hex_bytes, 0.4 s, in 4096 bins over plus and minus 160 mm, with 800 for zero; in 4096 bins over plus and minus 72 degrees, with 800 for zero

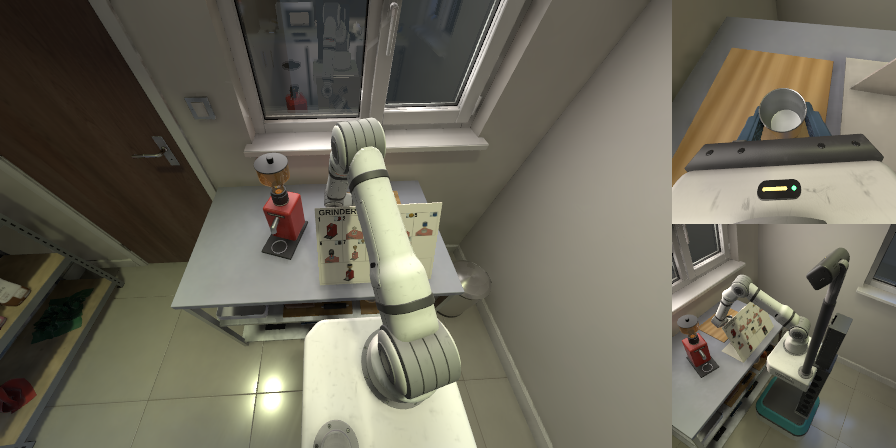R 152 728 642, 71 65 27, 35 1 -94, 53. Base. Camera 1600, 0 79 62, 100 0 0

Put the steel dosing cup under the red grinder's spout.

A667B645D8467FB7C293B800800800
